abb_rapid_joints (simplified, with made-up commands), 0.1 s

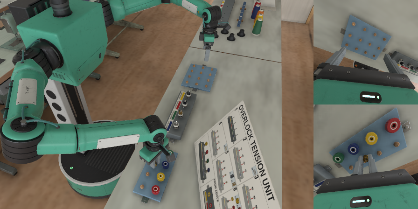R joints 100 50 -116 99 -87 71 -114, 595 -307 45, 0 -1 -100, -33 -94 1, 15. L joints 98 54 -96 92 -85 90 -126, 627 345 169, 0 0 -100, 27 -96 0, 110. Torso joints 630. Base. Camera 799 -753 848, -28 66 -70, 93 37 -2
T_ROB_R: MoveAbsJ [99.6,50.4,-116.0,99.2,-87.1,70.9,-113.8], v10, fine, tool0;
T_ROB_R: g_MoveTo 14.8;
T_ROB_L: MoveAbsJ [98.3,53.7,-96.0,92.4,-85.0,90.4,-125.6], v10, fine, tool0;
T_ROB_L: g_MoveTo 109.7;
Set_torso [630.3];
Set_base [0.0,0.0,0.0];

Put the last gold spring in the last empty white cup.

T_ROB_R: MoveAbsJ [102.7,50.3,-113.9,100.3,-84.7,75.1,-113.1], v300, fine, tool0;
T_ROB_R: g_MoveTo 11.3;
